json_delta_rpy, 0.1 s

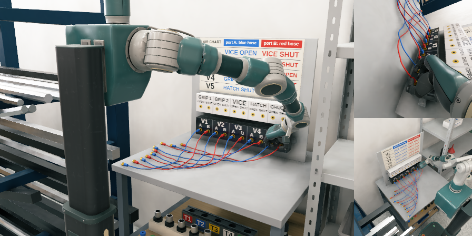R 689 -287 71, 53 -1 -85, 1 100 -1, 10, tips 20 30 106, 17 66 108, 7 43 72, -10 41 64, -21 40 56. Base. Camera -653 -735 562, 78 57 -26, 59 -81 0

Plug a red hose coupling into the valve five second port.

{"arm": {"position": {"x": -1.7, "y": -0.2, "z": 0.9}, "grip": 0.17, "middle": {"middle_x": 0.0, "middle_y": 0.1, "middle_z": 1.2}}}
